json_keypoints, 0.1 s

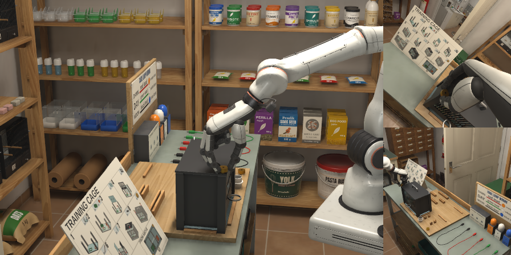R 399 328 242, 0 0 -100, 86 51 0, 18, tips 21 47 176, 33 86 178, 9 87 177, -15 61 79, -31 60 72. Base. Camera -323 1701 889, 49 -81 -32, -86 -52 -1
{"arm": {"points": [399.9, 327.6, 362.0, 383.1, 318.4, 242.0, 415.6, 337.6, 241.9], "thumb": [20.8, 47.1, 176.4], "index": [33.4, 85.6, 177.9], "middle": [9.3, 86.6, 177.4], "ring": [-14.6, 60.9, 79.5], "little": [-31.2, 59.5, 72.0]}, "base": [0.0, 0.0, 0.000]}

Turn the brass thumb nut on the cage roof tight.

{"arm": {"points": [399.7, 328.6, 362.3, 388.4, 324.9, 242.3, 410.0, 331.8, 242.2], "thumb": [24.6, 72.5, 167.8], "index": [31.0, 73.0, 173.8], "middle": [8.3, 74.6, 172.3], "ring": [-14.8, 61.1, 79.3], "little": [-30.5, 59.3, 72.3]}, "base": [0.0, -0.1, 0.000]}
